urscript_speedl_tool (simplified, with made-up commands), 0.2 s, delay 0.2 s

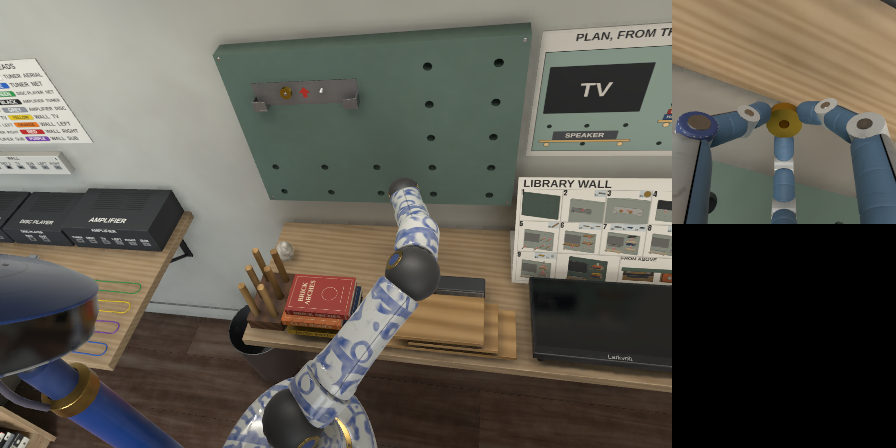R 40 1040 906, 10 93 35, -93 -3 36, 23, tips 0 -20 146, 18 10 146, -16 9 146. Base. Camera 1186, -13 73 67, 98 18 0

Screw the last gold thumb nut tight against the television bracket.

speedl(in_tool([-0.108, 0.108, -0.175, 0.01, -0.50, -0.48]), a=5)
rq_move(240)
set_thumb([0.000, 0.000, 0.000])
set_index([0.000, 0.000, 0.000])
set_middle([0.000, 0.000, 0.000])
set_base([0.000, 0.000, 0.00])
